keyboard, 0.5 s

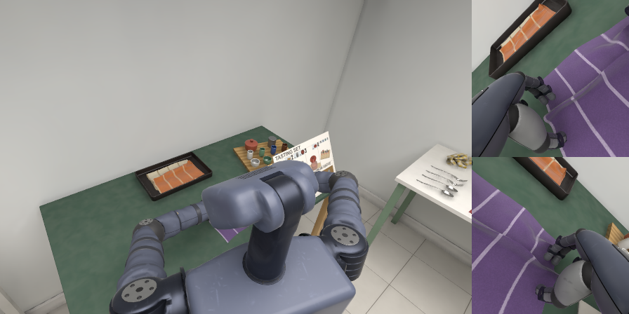R 114 929 924, -3 100 4, -65 -5 76, 39, tips 15 19 124, 23 73 126, 6 74 126, -10 40 66, -21 39 59. L -33 925 800, -2 100 2, 58 3 -82, 52, tips 15 -13 124, 24 -80 125, 6 -80 125, -10 -40 66, -21 -39 60. Base. Camera 1760, 4 59 80, 100 -7 0

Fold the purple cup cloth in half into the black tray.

R> a1 f14 L> f15 x1
